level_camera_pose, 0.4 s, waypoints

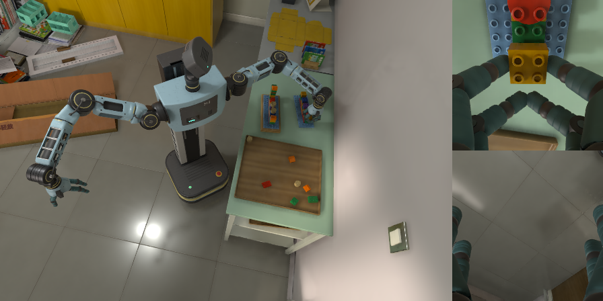R -618 1129 383, 0 100 0, 88 0 47, 112, tips 19 -66 131, 19 66 131, -19 66 131, -19 -66 131. L 576 1284 934, 0 100 0, 100 0 2, 26, tips 19 21 130, 19 -21 131, -19 -6 127, -19 6 127. Base. Camera 1358, 5 88 48, 100 -5 0
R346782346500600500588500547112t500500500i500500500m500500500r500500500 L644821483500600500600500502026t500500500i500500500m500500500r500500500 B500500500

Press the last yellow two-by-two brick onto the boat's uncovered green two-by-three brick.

L644823483500600500600500501011t500487496i500521492m500506497r500493497
